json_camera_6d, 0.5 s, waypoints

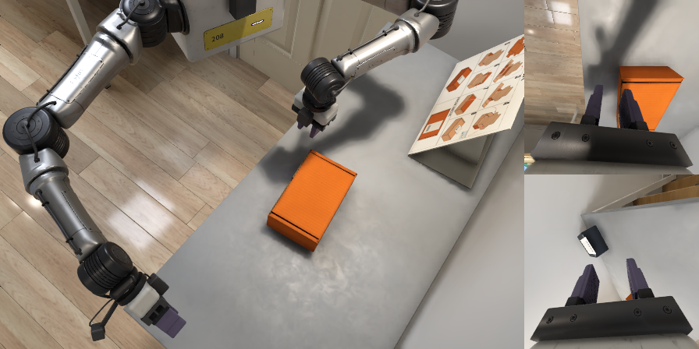R -181 292 850, 62 69 37, -45 -6 89, 45. L 120 -122 1071, -6 47 88, 75 60 -27, 28. Base. Camera 1893, 6 -47 -88
{"right": {"position": [-0.181, 0.292, 0.850], "rotation": [-0.637, 0.720, -0.277, -0.455, -0.061, 0.888], "gripper": 0.045}, "left": {"position": [0.120, -0.122, 1.071], "rotation": [0.660, -0.645, 0.385, 0.749, 0.605, -0.271], "gripper": 0.028}, "base": [0.000, 0.000, 0.000]}

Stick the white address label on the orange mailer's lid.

{"right": {"position": [-0.210, 0.330, 0.826], "rotation": [-0.519, 0.741, -0.426, -0.536, 0.106, 0.837], "gripper": 0.045}, "left": {"position": [0.120, -0.121, 1.072], "rotation": [0.660, -0.645, 0.385, 0.749, 0.606, -0.269], "gripper": 0.028}, "base": [0.000, 0.000, 0.000]}
